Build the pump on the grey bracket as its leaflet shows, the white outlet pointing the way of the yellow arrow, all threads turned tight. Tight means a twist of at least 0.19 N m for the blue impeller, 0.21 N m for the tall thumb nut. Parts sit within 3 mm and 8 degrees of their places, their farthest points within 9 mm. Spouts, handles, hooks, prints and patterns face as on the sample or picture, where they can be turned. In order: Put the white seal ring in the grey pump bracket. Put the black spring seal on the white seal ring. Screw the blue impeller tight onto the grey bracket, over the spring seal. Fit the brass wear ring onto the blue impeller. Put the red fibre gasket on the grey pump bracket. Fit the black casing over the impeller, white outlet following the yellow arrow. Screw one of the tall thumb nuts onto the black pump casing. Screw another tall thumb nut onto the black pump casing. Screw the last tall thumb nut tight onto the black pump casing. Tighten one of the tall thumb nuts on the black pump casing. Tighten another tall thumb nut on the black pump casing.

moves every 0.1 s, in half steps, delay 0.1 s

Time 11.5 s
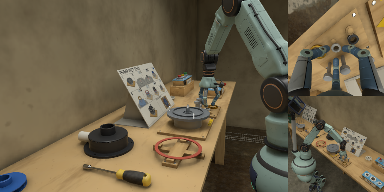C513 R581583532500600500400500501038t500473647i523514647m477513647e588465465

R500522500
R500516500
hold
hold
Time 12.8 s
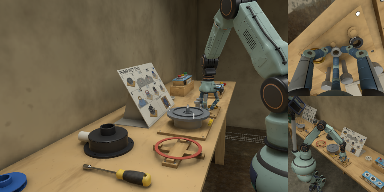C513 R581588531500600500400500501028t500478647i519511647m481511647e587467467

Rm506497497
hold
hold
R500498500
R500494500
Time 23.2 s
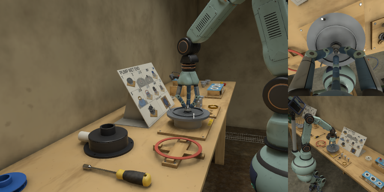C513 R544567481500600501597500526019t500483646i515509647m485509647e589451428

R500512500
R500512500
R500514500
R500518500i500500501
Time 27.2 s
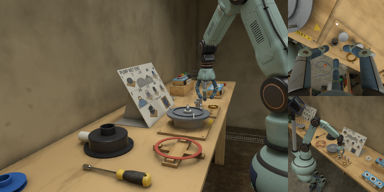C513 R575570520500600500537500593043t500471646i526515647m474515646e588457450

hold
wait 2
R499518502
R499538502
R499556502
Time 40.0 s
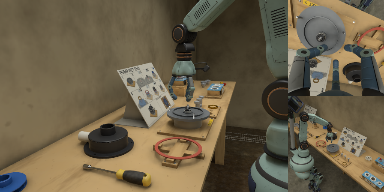C513 R536555466500600500440500420051t500466646i528517647m470516647e586449410

B502533500
B503535500
B503537500
B503537500
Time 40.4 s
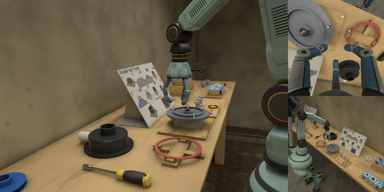C513 R529555454500600500440500420051t500466646i528517647m470516647e579449397

B503538500
B503539500
B503540500
B503539500
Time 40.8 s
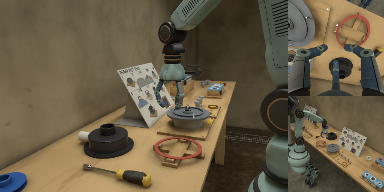C513 R521555439500600500440500420051t500466646i528517647m470516647e571449383

B503539500
B503538500
B503537499
R500500500 B503535499
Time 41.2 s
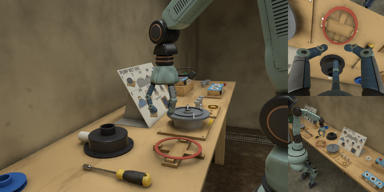C513 R512555424500600500440500420051t500466646i528517647m470516647e562449368

B502535500
B502533501
B502530500
B502529500
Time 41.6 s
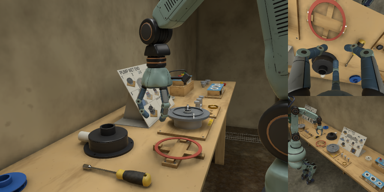C513 R506555413500600500440500420051t500466646i528517647m470516647e555449355

B502526500
B502523500
B502520500
B501518500
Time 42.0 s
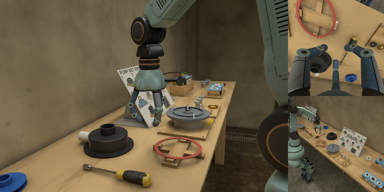C513 R500555402500600500440500420051t500466646i528517647m470516647e549449345

B501515500
B501511500
B501507500
B500504500
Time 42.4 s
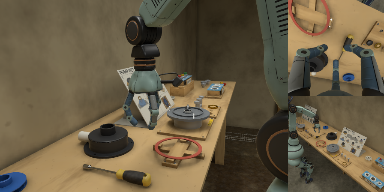C513 R497555397500600500440500420051t500466646i528517647m470516647e546449339

hold
hold
hold
hold
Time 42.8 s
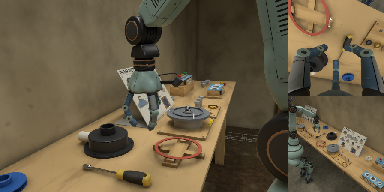C513 R497555396500600500440500420051t500466646i528517647m470516647e546449338

hold
hold
R484502498t500491500i509504500m492505500
R464504494500498500500
R437508490500494500500
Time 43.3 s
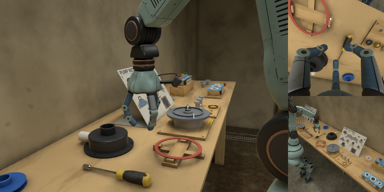C513 R495555396500600500440500420054t500464647i530518647m469517647e545449339

R419510487500494500500t500497500
R405512484500494500500m499501500
R399512483499492502500
R399512483499492502500
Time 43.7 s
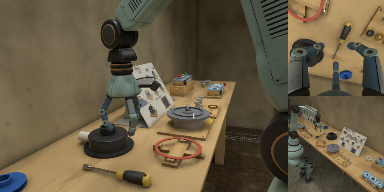C513 R482557394500600500443500418069t500457646i537521647m463521647e537452345

R397512483499492502500
R399510483499492502500
R399512483499492502500
R399512483500492500500
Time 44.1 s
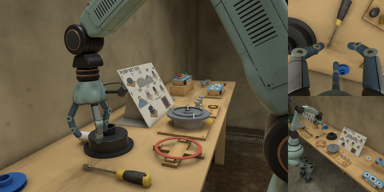C513 R460559390500600500448500415069t500457647i537521647m463521647e524458350

R398512485499494502500
R396512484499494502500
R399512483501492503500
R399512483501492503500
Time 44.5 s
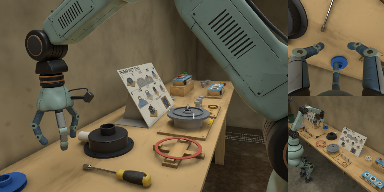C513 R437562386501600500452500412069t500457647i537521647m463521647e508468354

R399512483499492502500
R401514484499492502500
R403518485499492502500
R411530486500494500500
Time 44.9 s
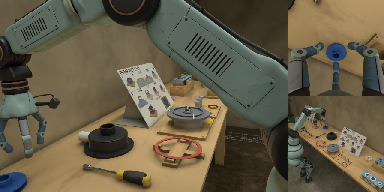C513 R413565382501600500458500409069t500457647i537521647m463521647e492483355

R425540487502494501500
R455542495501496503500
R482536497
R496520500
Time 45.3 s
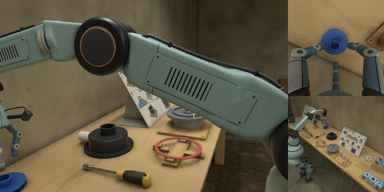C513 R397573380501600500462501407070t500457647i537521647m463521647e480502355

hold
R500500500
hold
hold
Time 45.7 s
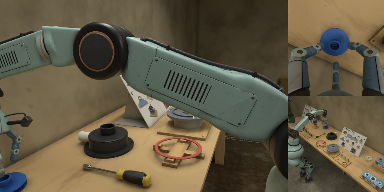C513 R396576380500600500462500407070t500457647i537521647m463521647e479503355

hold
hold
R500518504t500505500i495498500m504498500
R501534509
R500538506t500505500i495498500m504498500
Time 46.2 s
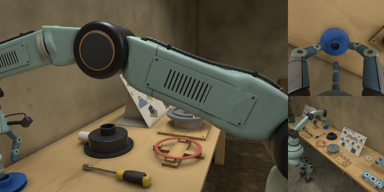C513 R397577380500600500462500407068t500458647i536521647m463521647e479503355

R499532502t500505500i495497500m504498500
R501528498t500505500i495497500m504498500
R500522500t500505500i495497500m504498500
R500512500t500505500i495497500m504497500
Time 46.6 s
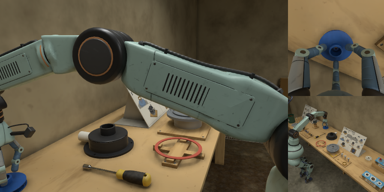C513 R397584381500600500462500407055t500465647i530518647m468518647e478505356

R500504500t500505500i495497500m504497500
Rt500505500i495497500m504498500
Rt500505500i495497500m505498500
Rt500505500i495497500m505498500
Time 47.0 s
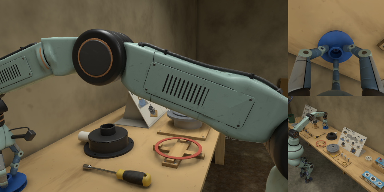C513 R397586381500600500462500407043t500471647i524514647m473515647e478506356

Rt500499500i500499500m504497500
Rt500503499i496497498m503498499
Rt500509497i488493495m510494496
Rt500513495i484491493m513493494
Rm513493494
hold
R500494500
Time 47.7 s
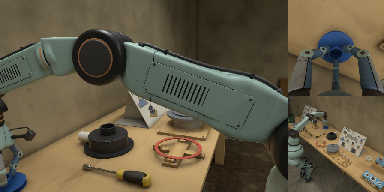C513 R397586381500600500462500407036t500474646i522513647m477513646e478506356

R500484500
R500468500
R504452501
R517432511500498500500t500511496i485490493m514492494
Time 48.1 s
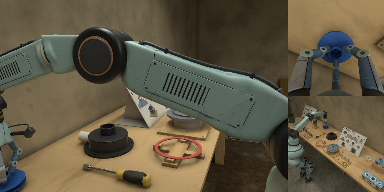C513 R397582381500600500462500407036t500474646i522513647m477513646e479505356

R533422524500496500500t500513495i483489491m516491493
R556428538500496500500t500514494i481488490m518490491
R575442549t500515494i480488490m519490491
R582452554500496500500
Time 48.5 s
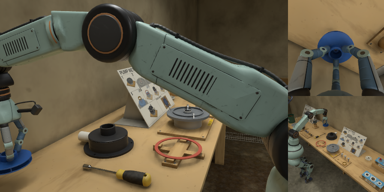C513 R403567385500600500464500407036t500474646i522513647m477513646e485493357

R581458556
R584464559499496497500
R587470558499496497500
R590478560501496498500
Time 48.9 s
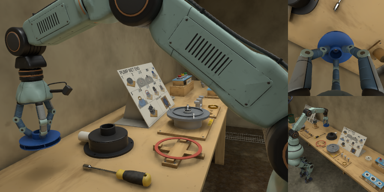C513 R421558398500600500467500406036t500474646i522513647m477513646e498479360

R590484560
R588490561501496498500
R588496561500496500500
R589498562500496500500
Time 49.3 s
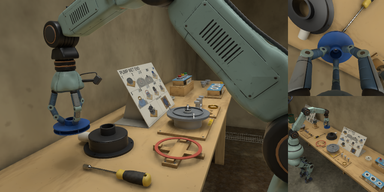C513 R441555411500600500469500405036t500474646i522513647m477513646e510470363

R589500562501496498500
R589500562501496498500
R589500562
R590500560501496498500
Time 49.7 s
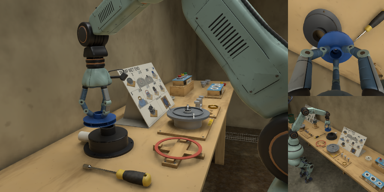C513 R460554424500600500472500404036t500474646i522513647m477513646e519466365

R588500559
R589498562503496499500
R589498562
R588500559500496500500
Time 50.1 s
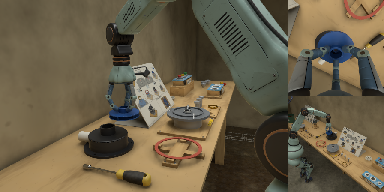C513 R480554438500600500475500403036t500474646i522513647m477513646e526464369

R589500562
R589500562501496498500
R589500562501496498500
R588500559501496498500
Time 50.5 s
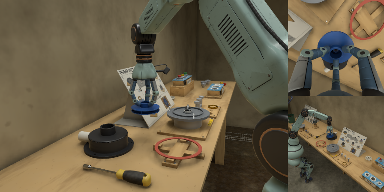C513 R499554451500600500477500403036t500474646i522513647m477513646e531464375

R588500559501496498500
R589500562
R591500562503496499500
R590500560
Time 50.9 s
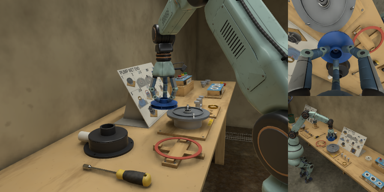C513 R519554464500600500480500402036t500474646i522513647m477513646e537468383

R588500559500496500500
R577502555500496500500
R566506546
R546512531
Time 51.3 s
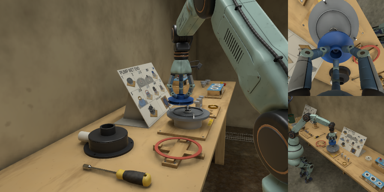C513 R537555477500600500483500401036t500474646i522513647m477513646e544473392

R526516517
R510512506
hold
hold
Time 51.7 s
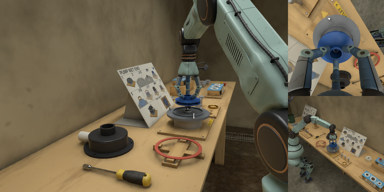C513 R544557482500600500483500401036t500474646i522513647m477513646e547477396

hold
hold
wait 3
R500504496
R500508496
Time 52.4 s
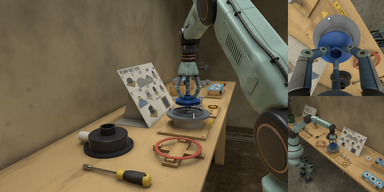C513 R544558481500600500483500401036t500474646i522513647m477513646e547476396

R501508496
R501508498
R500508500
R500510500
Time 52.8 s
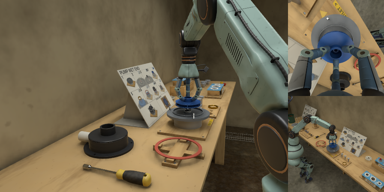C513 R544560481500600500483500401036t500474646i522513647m477513646e547476396

R500510500
R500510500
R500508500
R500498500
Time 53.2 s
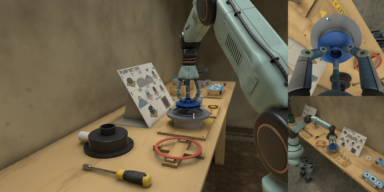C513 R544561481500600500483500401036t500474646i522513646m477513646e547477396

R500498500
hold
hold
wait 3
R500502500500506500500
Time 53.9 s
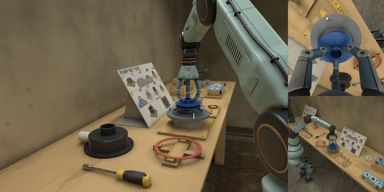C513 R544561481500600500483500401036t500474646i522513646m477513646e547477396

R501502498500548500500
R501500498500594500500
R501500498500616500500
R501500498499620502500
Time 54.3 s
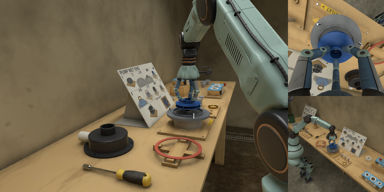C513 R544561481500600500441500419036t500474646i522512646m477513646e547476396

R501500498499622502500
R499500497498620499500
R499500497498620499500
R499500497499620502500
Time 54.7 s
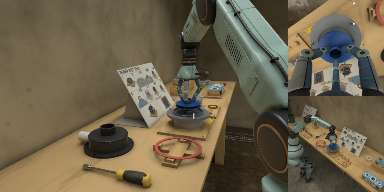C513 R544561481501600500400500497036t500474646i522512646m477513646e547477396

R499500497499620502500
R499500497500622500500
R498500499500620500500
R498500499499618502500
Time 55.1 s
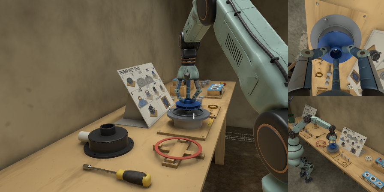C513 R544561481500600500427500569036t500475646i522513646m477514646e547476396

R498500499499620502500
R498500499500622500500
R498500499500620500500
R500500500499618502500
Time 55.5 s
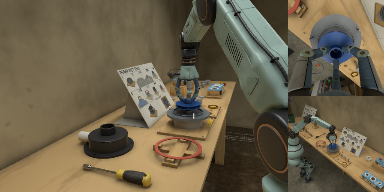C513 R544561481500600500519500598036t500475646i522513647m477514646e547477396

R500500500499620502500
R500500500500622500500
R500500500500622500500
R500500500499622502500
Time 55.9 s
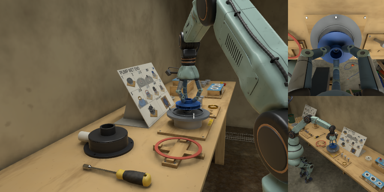C513 R544561481500600500588500547036t500475646i522513647m477514646e547477396

R500500500499622502500i479490490
R500500500500620500500
R500500500500620500500
R501498498500622500500
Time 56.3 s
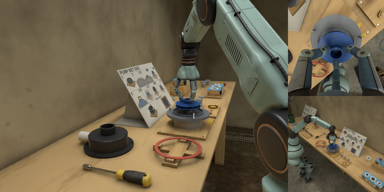C513 R544561481500600500592500460036t500475646i522513647m477514646e547477396

R501498498500620500500
R501500498499610502500
R501498498499572502500
R500498500500528500500
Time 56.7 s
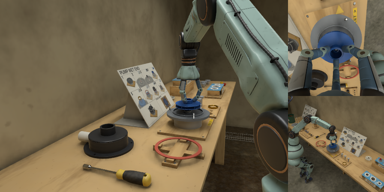C513 R544561481500600500532500405036t500475646i522513647m477514646e547477396

hold
hold
R499500497500496500500t500511496i484492493m514492494
Rt500504498i494497498m505497498
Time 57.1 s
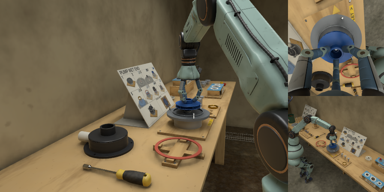C513 R544561481500600500527500404036t500475646i522513647m477514646e547477396

R499500497500494500500t500499500i501500500m499501500
R498500499500484500500t500497500i503502500m497502500
R498500499500444500500t500496500i504503500m496503500
R498500499500404500500t500495500i505503500m496503500
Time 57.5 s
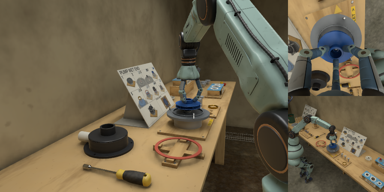C513 R544561481500600500539500408041t500471647i524515647m475514646e546476396

R500500500500386500500t500497500m498501501
R502500501500380500500i502501500m499500500
R502500501500382500500
R500500500500380500500
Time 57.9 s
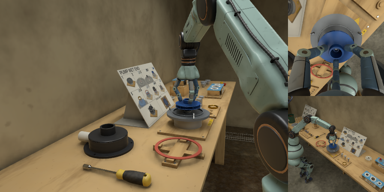C513 R544561481500600500595500468049t500468647i528517647m472516647e547477396

R500500500500382500500
R500500500500380500500
R500500500500380500500
R500502500500382500500
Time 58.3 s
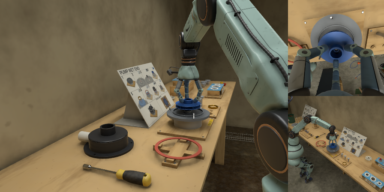C513 R544561481500600500585500553049t500468647i528517647m472516646e547477396

R500502500502380501500
R500500500502382501500
R500498500501382498500
R500500500501380498500
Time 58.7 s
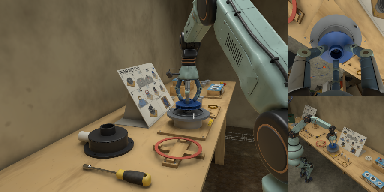C513 R544561481499600500513500599049t500468647i528517647m472516646e547477396

R500500500500380500500
R500500500500382500500
R500500500501380498500
R500500500501380498500
